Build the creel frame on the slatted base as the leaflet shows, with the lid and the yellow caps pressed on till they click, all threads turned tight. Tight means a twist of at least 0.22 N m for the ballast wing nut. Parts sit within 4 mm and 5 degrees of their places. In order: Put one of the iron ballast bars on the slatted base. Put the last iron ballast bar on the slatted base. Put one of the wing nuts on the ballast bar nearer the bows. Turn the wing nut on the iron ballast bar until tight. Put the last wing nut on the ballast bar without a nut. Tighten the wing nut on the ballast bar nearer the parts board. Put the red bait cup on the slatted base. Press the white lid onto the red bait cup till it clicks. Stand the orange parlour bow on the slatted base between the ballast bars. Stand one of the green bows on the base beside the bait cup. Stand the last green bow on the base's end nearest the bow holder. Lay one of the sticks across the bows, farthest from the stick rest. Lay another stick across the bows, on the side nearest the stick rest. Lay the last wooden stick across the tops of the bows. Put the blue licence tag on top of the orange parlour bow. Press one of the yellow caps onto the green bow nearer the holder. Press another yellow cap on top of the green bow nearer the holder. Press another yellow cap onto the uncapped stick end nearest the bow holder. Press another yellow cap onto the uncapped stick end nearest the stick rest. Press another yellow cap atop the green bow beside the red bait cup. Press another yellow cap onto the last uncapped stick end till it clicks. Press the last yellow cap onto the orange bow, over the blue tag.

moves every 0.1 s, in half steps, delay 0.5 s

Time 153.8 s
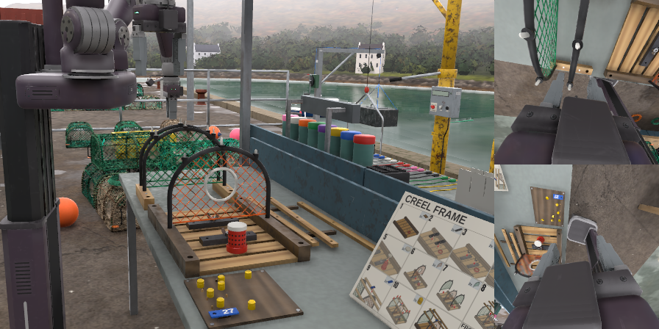C512 R458509509500600500421500438074e418410547 L428562751500600500534499406046e415446714

L518536509
L505526502
L499512498
hold
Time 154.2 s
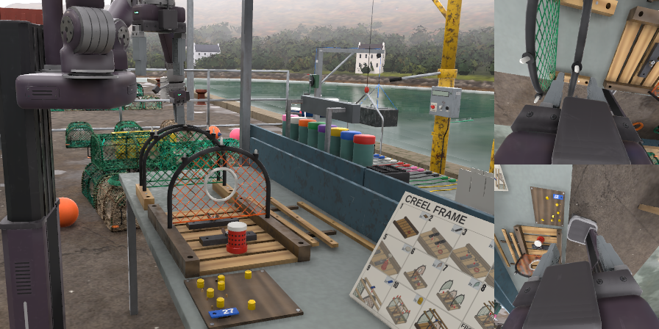C512 R458508509500600500421500438074e418410547 L436568755508600503534500406046e418453716

hold
L499498498502500499460
L499498498502500499460
L499498498500500500471
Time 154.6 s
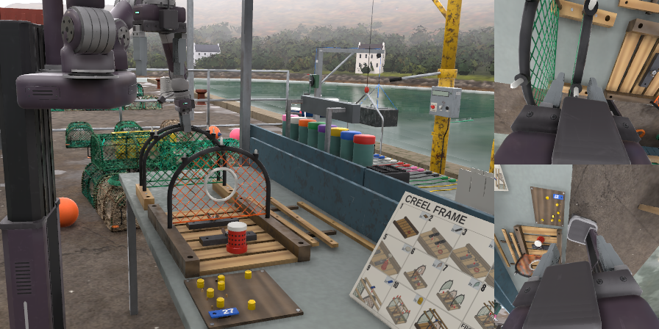C512 R458508509500600500421500438074e418410547 L441576758512599505534500406046e420461719

hold
hold
hold
L497476499
